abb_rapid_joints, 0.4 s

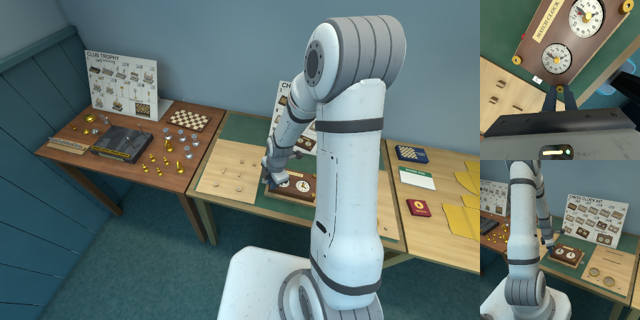R joints -20 32 129 -1 19 -107, 435 135 66, 0 -1 -100, -79 -61 1, 14. Torso joints 520. Base. Camera -3 166 764, 60 13 -79, 21 -98 0
MoveAbsJ [-20.0,32.3,129.1,-1.1,19.0,-106.8], vmax, fine, tool0;
g_MoveTo 13.8;
Set_torso [519.6];
Set_base [0.0,0.0,0.0];

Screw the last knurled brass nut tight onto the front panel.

MoveAbsJ [-19.9,32.7,128.5,-0.6,19.2,-55.1], vmax, fine, tool0;
g_MoveTo 8.7;
